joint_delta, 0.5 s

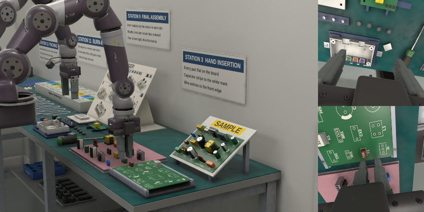R joints 16 35 25 109 0 10 74, 381 -282 49, 0 0 -100, -100 0 0, 16. L joints 16 29 11 110 0 30 -16, 418 290 155, 0 0 -100, 0 -100 0, 94. Torso joints 764. Base. Camera -356 -1762 555, 49 84 -21, 86 -51 -1

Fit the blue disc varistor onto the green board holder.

R410463541571499427591500 B500500500
